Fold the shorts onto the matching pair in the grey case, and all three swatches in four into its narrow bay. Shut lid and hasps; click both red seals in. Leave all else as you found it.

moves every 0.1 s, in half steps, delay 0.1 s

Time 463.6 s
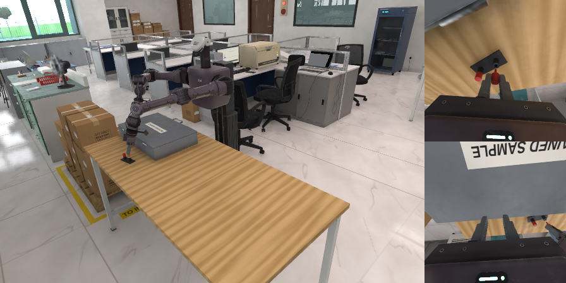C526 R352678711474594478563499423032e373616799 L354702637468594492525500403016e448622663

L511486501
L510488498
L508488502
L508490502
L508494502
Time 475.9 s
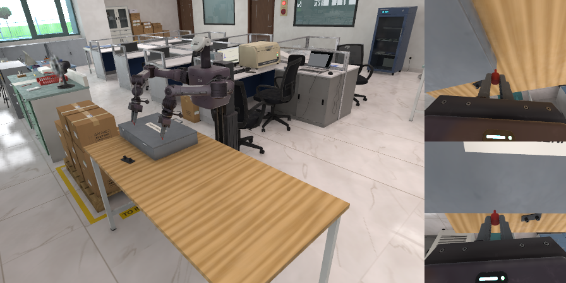C526 R350677708476594475572499430016e374607799 L410677639466594492524501403016e503603621

R516500547
R507500524
R503498506
R503498499
hold
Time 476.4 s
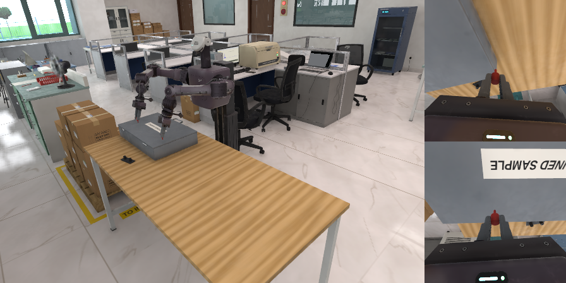C526 R353677719475594475570499428016e377609809 L410677639467594492524501403016e503603621

hold
L504498502
R503498499
R502498496
R502498496
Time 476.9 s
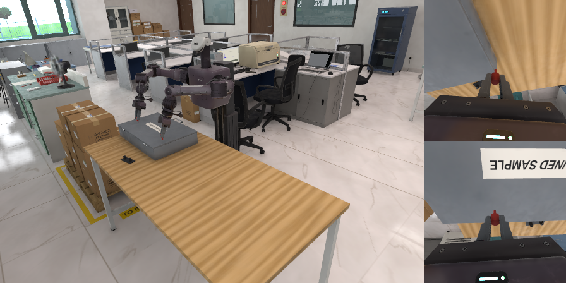C526 R353677719475594475570499428016e377609809 L410677639466594492524501403016e503603621

hold
hold
hold
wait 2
Re497494494 Le496500500
R502500501e498488492 L502500501e494496499
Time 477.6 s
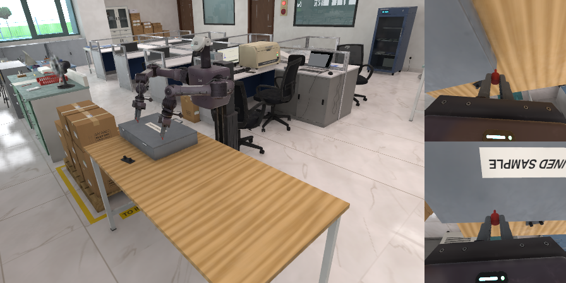C526 R353677718475594475570499428016e377609808 L410677639467594492524501403016e503603621

Re497488494 Le494492499
hold
Re497486494 Le496488500
Re497478494 Le494484499
R503498499e496476491 Le494482499
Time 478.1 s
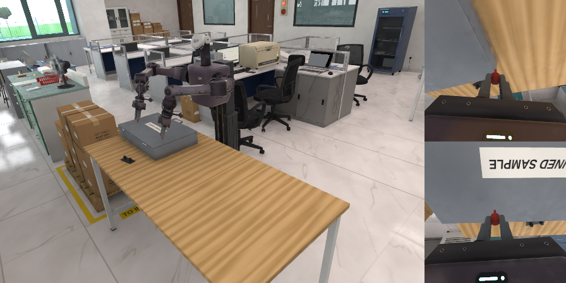C526 R353678718476594476570499428016e377606808 L410677639467594492524501403016e502600620

Re496478491 L504502500e494484499
Re497478494 Le494484499
Re497476494 Le491482500
Re496474491 Le491480500
Re496472491 Le491478500
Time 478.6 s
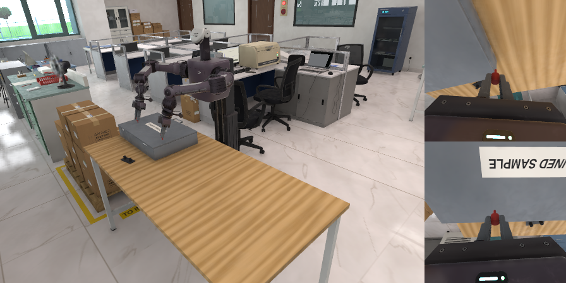C526 R353678718475594476570499428016e376599808 L410677639467594492524501403016e502595620

Re497470489 Le491478500
Re494474490 Le492480502
Re496484491 Le493488501
Re496486491 L502498501e494492499
Re495478488 Le491482500
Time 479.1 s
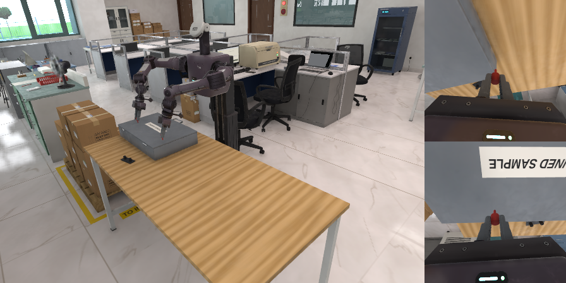C526 R353678718475594475570499428016e376592807 L410677639467594492524501403016e500589620

Re495474488 Le488480501
Re497480489 Le491482500
Re497478489 Le491482500
Re496472486 Le490480502
Re497476485 Le492482502
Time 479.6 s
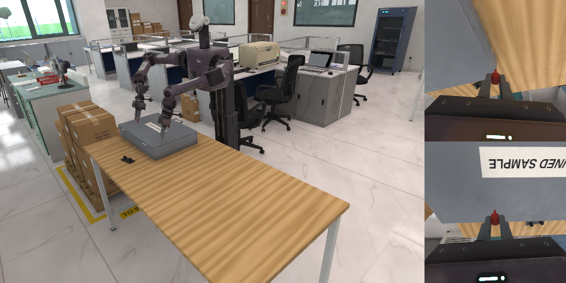C526 R353678718476594475570499428016e375586805 L410677639466594492524501403016e499584620

Re497478485 Le491484504
Re495474484 Le488478505
Re498476483 Le488480505
Re495478484 Le490480506
Re496478482 Le490482506
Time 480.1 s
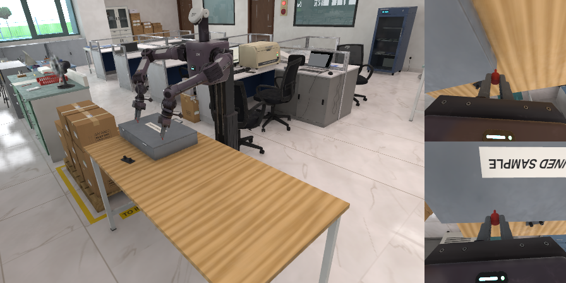C526 R353678718475594475570499428016e374579803 L410677639467594492524501403016e497579621

Re496478482 L504498502e490482506
Re496478482 Le490480506
Re498480483 Le488484505
Re497486485 Le490488506
R504496502e498490487 Le492492507
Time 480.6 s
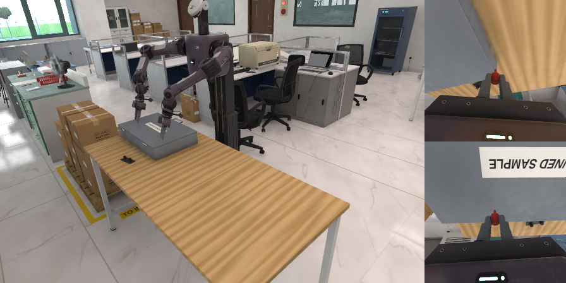C526 R353678718475594475570499428016e374572800 L410677639466594492524501403016e495573622

Re499490488 L503496499e493492505
Le494492503
L504498502
hold
Re498498490 Le495498502
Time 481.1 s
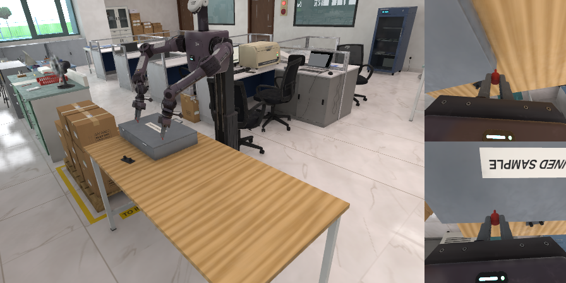C526 R353678718475594475570499428016e374569798 L410677639466594492524501403016e494571622

hold
hold
hold
hold
Le504514502
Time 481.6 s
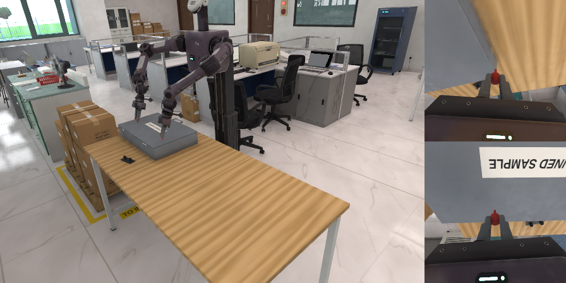C526 R353677718475594475570499428016e374569798 L410677639466594492524501403016e494571623

Le516538504
Le525548504
Le523550508
Le522548509
Le520550513
